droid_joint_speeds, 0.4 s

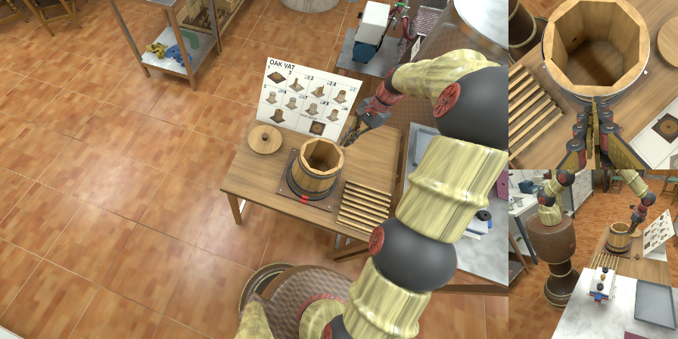R joints -12 49 -13 94 12 62 33, 626 184 1013, -26 13 -96, 47 88 0, 0. Torso joints 292. Base. Camera 34 227 1762, 37 23 -90, 53 -85 0

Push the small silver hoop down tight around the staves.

[0.00, 0.07, 0.05, -0.02, 0.01, -0.10, -0.02, 1.00, 0.000, 0.000, 0.000, 0.000]
